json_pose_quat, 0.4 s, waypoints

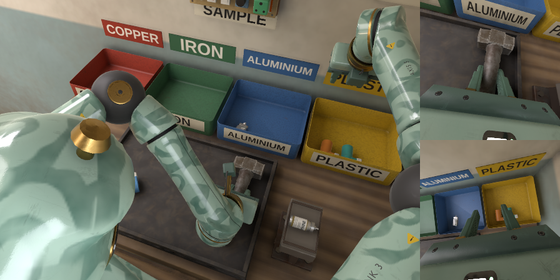R 736 -218 254, 50 7 -86, 16 -99 1, 48. L 482 -74 27, 75 7 -66, 9 -100 0, 30. Base. Camera 86 -189 711, 58 29 -76, 45 -89 0
{"right": {"position": [0.736, -0.218, 0.254], "rotation": [0.016, -0.961, -0.081, -0.264], "gripper": 0.048}, "left": {"position": [0.482, -0.074, 0.027], "rotation": [0.020, -0.911, -0.039, -0.410], "gripper": 0.030}, "base": [0.000, 0.000, 0.000]}

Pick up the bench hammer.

{"right": {"position": [0.736, -0.218, 0.253]}, "left": {"position": [0.478, -0.081, 0.080], "rotation": [-0.041, -0.923, -0.004, -0.383], "gripper": 0.000}}
